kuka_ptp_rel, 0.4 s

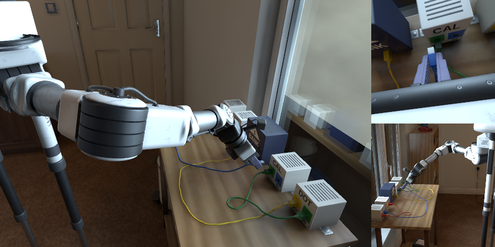R joints 34 95 -110 106 -129 48 -110, 827 184 65, 57 24 -78, 37 -93 -1, 14. Torso joints 628. Base. Camera 714 -460 538, -16 87 -47, 98 18 0

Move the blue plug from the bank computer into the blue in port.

PTP_REL {A1 1.87, A2 0.32, A3 -0.61, A4 -0.59, A5 0.81, A6 -2.05, A7 -2.01}
GRIP(0.0)
